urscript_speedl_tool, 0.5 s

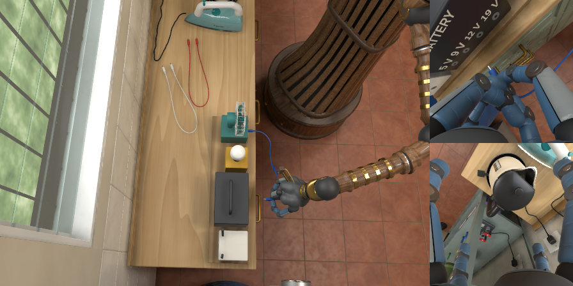R 84 1214 1317, -4 100 -3, -99 -4 13, 195, tips 0 -110 179, 109 0 179, 0 109 179, -109 0 179. L 239 1494 252, -54 84 3, 3 -2 100, 4, tips 0 3 165, -26 0 111, -2 -21 164, 16 0 142. Base. Camera 1560, 1 95 31, 100 -1 0

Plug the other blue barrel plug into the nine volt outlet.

speedl(in_tool([0.000, 0.000, 0.000, 0.00, 0.00, 0.00]), a=5) # right
rq_move(0) # right
set_thumb([0.000, 0.000, 0.000]) # right
set_index([0.000, 0.000, 0.000]) # right
set_middle([0.000, 0.000, 0.000]) # right
set_ring([0.000, 0.000, 0.000]) # right
speedl(in_tool([0.056, -0.046, 0.085, 0.01, 0.00, -0.01]), a=5) # left
rq_move(255) # left
set_thumb([0.000, 0.000, 0.000]) # left
set_index([0.000, 0.000, 0.000]) # left
set_middle([0.000, 0.000, 0.000]) # left
set_ring([0.000, 0.000, 0.000]) # left
set_base([0.000, 0.000, 0.000])
